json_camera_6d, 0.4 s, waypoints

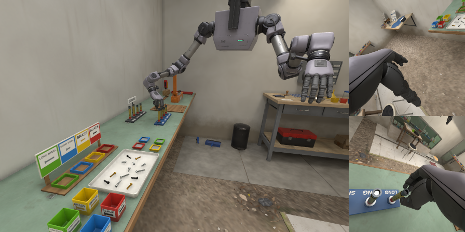R -123 -60 1296, -3 95 31, 72 24 -65, 24, tips 15 27 124, 22 66 125, 5 66 125, -11 40 66, -27 37 59. L 494 -73 622, -2 95 31, 53 -25 81, 96, tips 15 12 123, 26 -105 124, 5 -106 125, -16 -106 122, -40 -102 103. Base. Camera 464, 2 -95 -31
{"right": {"position": [-0.123, -0.060, 1.296], "rotation": [0.692, -0.201, 0.693, 0.721, 0.238, -0.651], "gripper": 0.024, "thumb": [0.015, 0.027, 0.124], "index": [0.022, 0.066, 0.125], "middle": [0.005, 0.066, 0.125], "ring": [-0.011, 0.040, 0.066], "little": [-0.027, 0.037, 0.059]}, "left": {"position": [0.494, -0.073, 0.622], "rotation": [-0.849, -0.180, 0.496, 0.528, -0.250, 0.812], "gripper": 0.096, "thumb": [0.015, 0.012, 0.123], "index": [0.026, -0.105, 0.124], "middle": [0.005, -0.106, 0.125], "ring": [-0.016, -0.106, 0.122], "little": [-0.040, -0.102, 0.103]}, "base": [0.000, 0.000, 0.000]}

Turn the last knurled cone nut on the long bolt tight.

{"right": {"position": [-0.121, -0.061, 1.294], "rotation": [0.093, -0.313, 0.945, 0.995, 0.045, -0.083], "gripper": 0.024, "thumb": [0.015, 0.027, 0.124], "index": [0.022, 0.066, 0.125], "middle": [0.005, 0.066, 0.125], "ring": [-0.012, 0.041, 0.065], "little": [-0.027, 0.037, 0.059]}, "left": {"position": [0.494, -0.074, 0.621], "rotation": [-0.849, -0.181, 0.496, 0.528, -0.251, 0.812], "gripper": 0.096, "thumb": [0.015, 0.012, 0.123], "index": [0.026, -0.105, 0.124], "middle": [0.005, -0.106, 0.125], "ring": [-0.016, -0.106, 0.122], "little": [-0.040, -0.102, 0.103]}, "base": [0.000, 0.000, 0.000]}
